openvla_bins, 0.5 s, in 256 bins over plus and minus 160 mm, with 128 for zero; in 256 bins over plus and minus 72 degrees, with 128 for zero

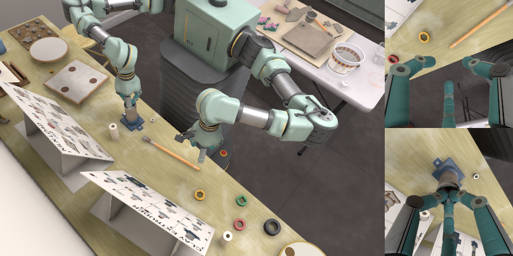R -242 -100 1071, -10 55 83, 91 39 -15, 3, tips 0 -11 146, 8 4 146, -8 4 146. L 32 71 916, -10 55 83, -78 -56 28, 52, tips 0 34 147, 29 -17 147, -30 -17 147. Base. Camera 989, 10 -55 -83

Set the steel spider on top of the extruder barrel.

128 128 128 128 128 128 22 128 120 130 137 132 131 120 132 130 128 128 128 128 128 128 93 128 128 128 128 128 128 128 128 128 128 128 128
